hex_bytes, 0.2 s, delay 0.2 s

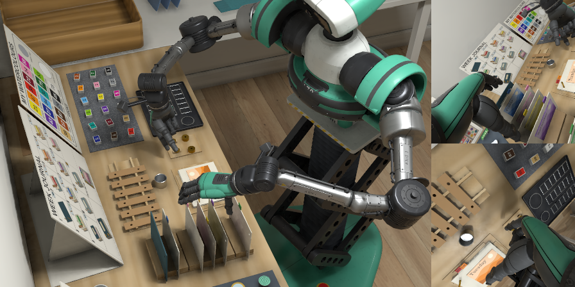R -119 1467 1481, 43 73 -53, -26 66 70, 70, tips 15 -11 123, 15 103 125, 6 44 75, -10 40 66, -22 39 59. L -10 1347 1167, -21 98 8, 93 22 -29, 96, tips 15 12 123, 21 -106 124, 4 -106 125, -13 -107 122, -28 -104 102. Base. Camera 1553, 1 70 71, 100 -1 0

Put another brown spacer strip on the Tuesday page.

87D80A7A56F17BC4E486C80081880380778B761800800800800800800800800800800800800800800800000800800800800800800800800800800800800800800800800800800
